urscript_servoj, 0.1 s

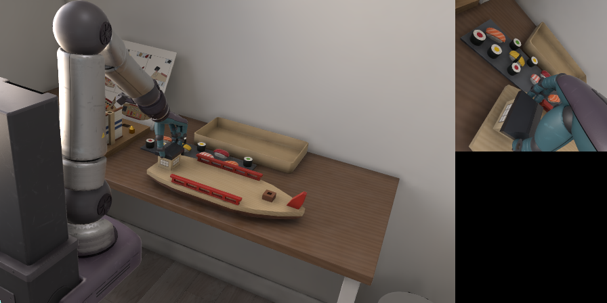R joints -6 4 7 123 -39 22 40, 472 53 104, 0 -15 -99, 100 3 0, 67, tips 15 5 124, 24 87 126, 6 87 125, -10 42 56, -22 42 51. Torso joints 505. Base. Camera -534 -589 721, 81 37 -46, 46 -88 10
servoj([-0.0979, 0.0681, 0.1208, 2.1411, -0.6762, 0.3863, 0.6924])
rq_move(77)
set_thumb([0.015, 0.005, 0.124])
set_index([0.024, 0.087, 0.126])
set_middle([0.006, 0.087, 0.125])
set_ring([-0.010, 0.042, 0.056])
set_little([-0.022, 0.042, 0.051])
set_torso([0.505])
set_base([0.000, 0.000, 0.0000])

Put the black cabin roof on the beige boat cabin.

servoj([-0.1042, 0.0791, 0.1155, 2.1491, -0.7092, 0.3723, 0.7272])
rq_move(116)
set_thumb([0.016, 0.022, 0.124])
set_index([0.023, 0.078, 0.125])
set_middle([0.006, 0.078, 0.124])
set_ring([-0.011, 0.043, 0.056])
